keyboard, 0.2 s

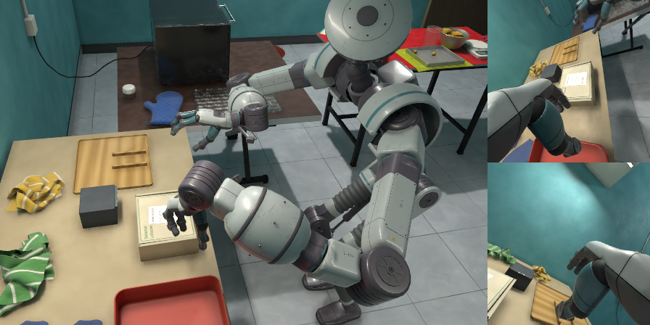R -153 844 1195, -71 70 -6, -70 -71 -5, 80, tips 21 8 153, 30 109 155, 5 108 155. L -96 852 766, 12 98 -13, 68 -18 -71, 75, tips 21 -11 153, 30 -105 154, 6 -106 154. Base. Camera 1047, 3 62 79, 100 -5 0

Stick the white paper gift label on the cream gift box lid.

esc
